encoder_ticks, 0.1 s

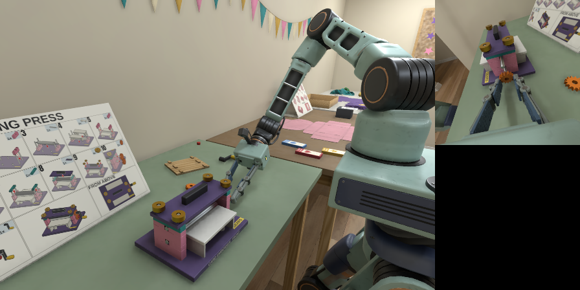R joints 53 63 31 122 36 40 -156, 362 97 844, -1 87 -50, 100 1 0, 31. Torso joints 385. Base. Camera 43 638 1203, 53 -79 -33, -83 -56 3
2649,2769,2396,3433,2457,2503,276,31,385,0,0,2048

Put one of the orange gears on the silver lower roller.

2657,2779,2418,3443,2445,2478,291,0,384,0,0,2048
